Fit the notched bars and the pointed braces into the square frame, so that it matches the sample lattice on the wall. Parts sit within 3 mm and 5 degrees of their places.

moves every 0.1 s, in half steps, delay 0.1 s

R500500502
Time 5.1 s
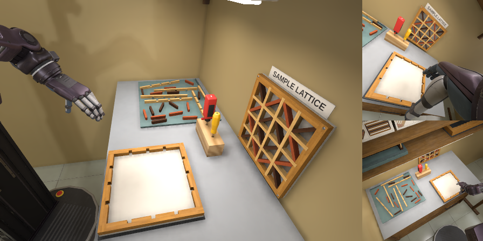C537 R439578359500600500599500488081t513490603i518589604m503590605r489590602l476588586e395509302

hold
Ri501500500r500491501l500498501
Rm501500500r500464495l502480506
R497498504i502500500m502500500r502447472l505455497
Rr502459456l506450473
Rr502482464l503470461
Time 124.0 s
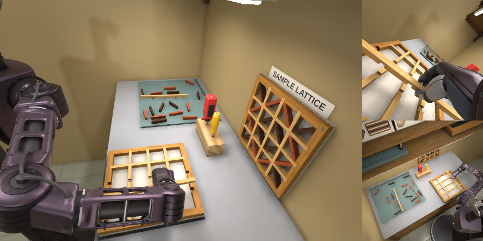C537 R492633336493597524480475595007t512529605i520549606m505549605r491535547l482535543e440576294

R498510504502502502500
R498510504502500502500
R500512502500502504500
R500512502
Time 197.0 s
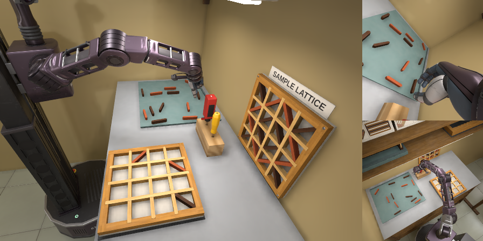C537 R525603437522598499505500600019t513524605i520555605m505555605r492534555l482533550e456543395

E539500
E573500
E603500
E616500
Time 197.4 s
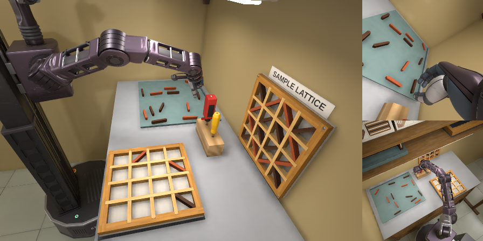C537 R525603437522598499505500600019t513524605i520555605m505555605r492534555l482533550e456543395

E610500
E584500
hold
hold
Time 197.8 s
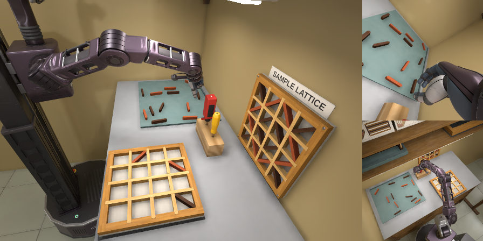C537 R525603437522598499505500600019t513524605i520555605m505555605r492534555l482533550e456543395

hold
hold
hold
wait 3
Re502514484
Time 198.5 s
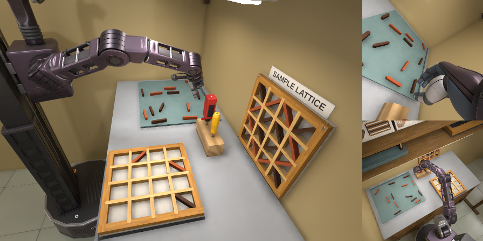C537 R525603437522598499505500600019t513524605i520555605m505555605r492534555l482533550e456543395

Re505524472
Re505528468
Re505528474
R496498502e505530476
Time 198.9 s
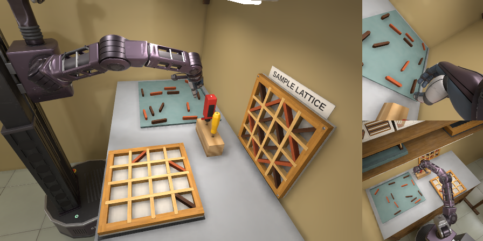C537 R525603437522598498505500600019t513524605i520555605m505555605r492534555l482533550e456546391

Re507532478
R496498500e503528478
R492502490500506500500e499518474
R487506476500512502500
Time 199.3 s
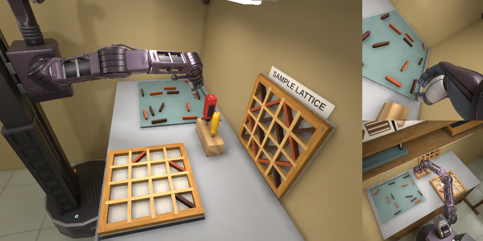C537 R525603437522598498505501600019t513524605i520555605m505555605r492534555l482533550e457552387

R479512457500518502500
R472518441502526504500
R464524423502534506500
R461528409502540506500
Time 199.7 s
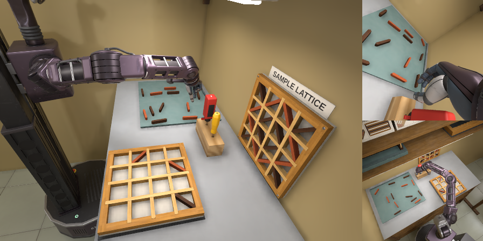C537 R522605429520598496517500599019t513524605i520555605m505555605r492534555l482533550e453552377

R457530403502544506500
R455532401502546508500
R455532401504544508500e440520420
R457532401504544508500e436534420
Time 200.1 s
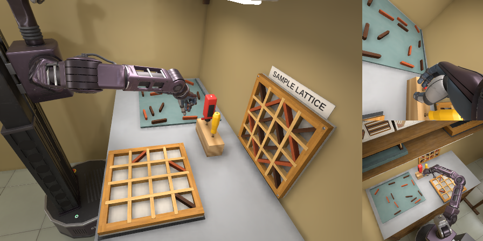C537 R514611410514599493544500590019t513524605i520555605m505555605r492534555l482533550e443551361

R461530407504542506500
R465526415502538506500
R464526421502536506500e445510458
R462528417502538506500
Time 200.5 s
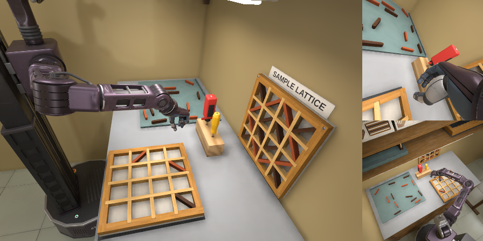C537 R506617392508599494568499574019t513524605i520555605m505555605r492534555l482533550e431559347

R461530407502540504500
R459530399504544504500
R457532397506544504500
R459532401506544504500
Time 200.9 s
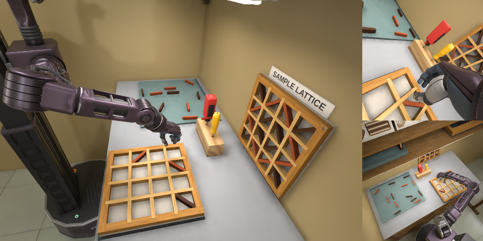C537 R500623377504600495583499556019t513524605i520555605m505555605r492534555l482533550e421551343

R461530411504540504500
R468524423502534504500
R474518441502526502500
R483512461502518500500
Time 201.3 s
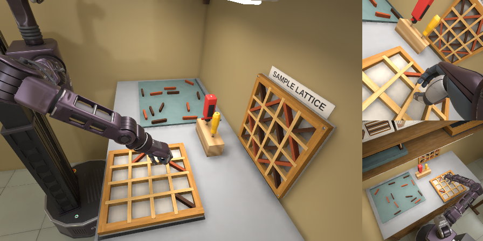C537 R491629356500600499596500528019t513524605i520555605m505555605r492534555l482533550e416546342

R493508482
R504504506498498500500
R515500528496486500500
R527500549496476500500
